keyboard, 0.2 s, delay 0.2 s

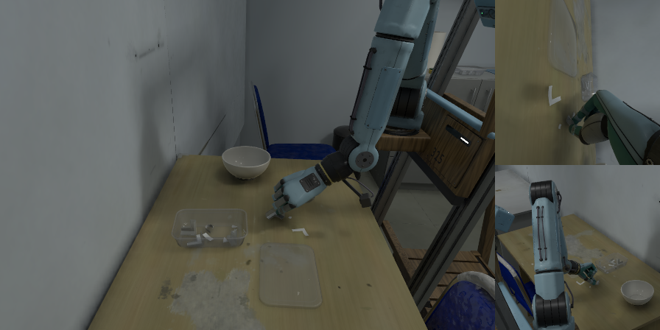R 98 499 730, -44 78 44, -74 -4 -67, 0, tips 15 37 124, 17 52 126, 6 44 73, -10 40 65, -21 39 59. Camera 524, 1 45 89, 100 -2 0

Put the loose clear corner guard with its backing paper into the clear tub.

> r13 s1 index 0 -1 1 middle 0 0 -2 ring 0 0 -2 little 1 0 -1
